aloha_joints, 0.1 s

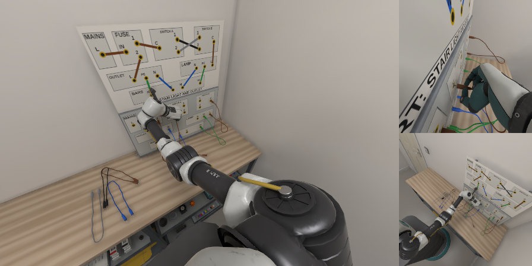R joints 54 -1 45 -45 -84 114, 676 -344 266, 49 -13 -86, -25 -97 0, 0, tips 17 35 106, 19 55 108, 6 45 63, -10 43 55, -22 42 51. Torso joints 462. Base. Head -38 43. Camera 57 -54 750, 57 -46 -68, -62 -78 0
[0.949, -0.023, 0.789, -0.779, -1.460, 1.996, 0.00, 0.017, 0.035, 0.106, 0.019, 0.055, 0.108, 0.006, 0.045, 0.063, -0.010, 0.043, 0.055, -0.022, 0.042, 0.051, 0.462, 0.000, 0.000, 0.000, -0.672, 0.748]

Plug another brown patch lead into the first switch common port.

[0.978, -0.022, 0.734, -0.780, -1.439, 2.018, 0.00, 0.021, 0.059, 0.090, 0.025, 0.033, 0.090, 0.006, 0.045, 0.063, -0.010, 0.043, 0.056, -0.022, 0.042, 0.051, 0.462, 0.000, 0.000, 0.000, -0.672, 0.748]
